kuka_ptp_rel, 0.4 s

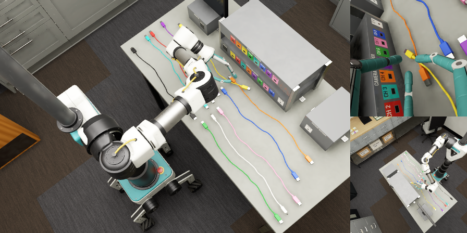R joints 86 -3 -119 78 66 -109 -26, 629 -65 63, 29 -76 -59, -21 55 -81, 28, tips 0 -21 200, 18 10 200, -17 10 200. Torso joints 396. Base. Camera 144 -611 1428, 11 38 -92, 79 -60 -15

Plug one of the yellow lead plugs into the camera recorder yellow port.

PTP_REL {A1 0.09, A2 1.87, A3 -1.29, A4 1.75, A5 -1.78, A6 1.53, A7 -0.88}
GRIP(30.2)
SET_thumb({thumb_x 0.0, thumb_y -0.9, thumb_z 0.0})
SET_index({index_x 1.1, index_y 1.2, index_z 0.0})
SET_middle({middle_x -1.0, middle_y 0.0, middle_z 0.1})
